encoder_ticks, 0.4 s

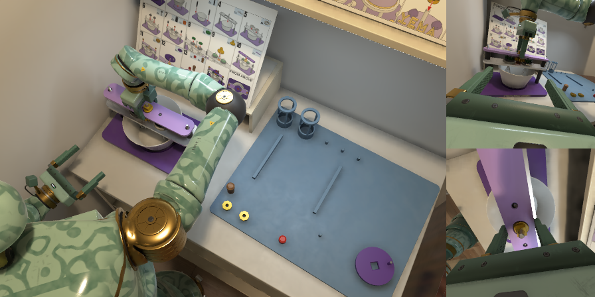R joints 89 47 -91 93 -127 103 -29, 505 -267 993, 0 -1 -100, 68 -73 0, 55. L joints -3 3 -26 111 88 -42 117, 391 -64 979, 48 -88 4, -88 -48 -1, 110. Torso joints 374. Base. Camera -190 -333 2025, 43 -9 -90, -29 -96 -4
3061,2585,1018,3107,602,3223,1713,55,2010,2084,1750,3308,3047,1571,3377,110,374,0,0,2048

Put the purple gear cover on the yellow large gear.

3058,2584,1017,3103,602,3220,1712,45,2010,2084,1750,3307,3047,1571,3377,110,374,0,0,2048
